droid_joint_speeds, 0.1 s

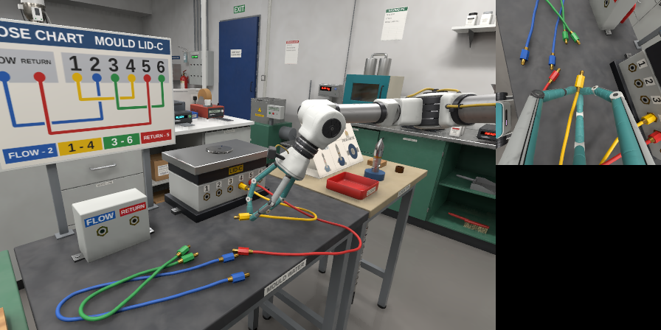R joints 81 34 -88 104 -109 58 -73, 539 81 75, 30 44 -85, 82 -57 0, 6, tips 0 -11 201, 6 6 200, -6 7 201. Torso joints 371. Base. Camera 18 479 429, 77 -55 -32, -57 -82 4

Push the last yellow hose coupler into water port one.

[0.01, -0.38, 0.04, -0.05, -0.63, 0.52, 1.43, 1.00, 0.000, 0.000, 0.000, 0.000, 0.000, 0.000, 0.000, 0.000, 0.000, 0.000, 0.000, 0.000, 0.00]
